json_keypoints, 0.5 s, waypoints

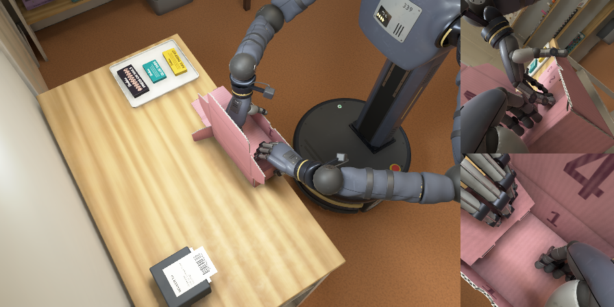R 539 -34 819, -45 12 -88, 87 28 -41, 89, tips 17 -8 124, 21 94 126, 4 97 125, -12 95 121, -27 92 108. L 568 102 833, 27 -34 -90, -7 92 -37, 50, tips 16 -15 124, 21 -80 125, 4 -81 126, -12 -77 121, -27 -79 109. Base. Camera 938 506 1891, -24 -41 -88, -86 52 -1
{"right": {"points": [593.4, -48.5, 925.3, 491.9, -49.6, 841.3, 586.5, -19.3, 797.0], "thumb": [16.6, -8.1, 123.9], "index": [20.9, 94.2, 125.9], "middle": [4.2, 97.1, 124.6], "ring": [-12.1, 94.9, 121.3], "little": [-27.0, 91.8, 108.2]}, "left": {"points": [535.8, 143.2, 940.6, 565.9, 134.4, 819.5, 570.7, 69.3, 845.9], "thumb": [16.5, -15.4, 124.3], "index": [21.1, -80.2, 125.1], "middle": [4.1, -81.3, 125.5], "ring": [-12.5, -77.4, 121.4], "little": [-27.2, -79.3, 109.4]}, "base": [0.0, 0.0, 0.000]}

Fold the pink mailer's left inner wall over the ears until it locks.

{"right": {"points": [592.9, -48.6, 908.1, 495.2, -48.5, 824.1, 575.6, -21.7, 783.3], "thumb": [14.7, 1.0, 125.9], "index": [21.1, 94.4, 125.9], "middle": [3.7, 98.5, 125.8], "ring": [-12.4, 94.5, 121.8], "little": [-27.8, 94.8, 106.7]}, "left": {"points": [522.2, 126.1, 924.3, 577.5, 129.2, 815.3, 579.9, 83.2, 825.3], "thumb": [15.0, -23.4, 124.1], "index": [20.8, -73.3, 125.2], "middle": [4.2, -76.5, 124.9], "ring": [-12.5, -73.0, 121.5], "little": [-27.1, -75.0, 109.4]}}
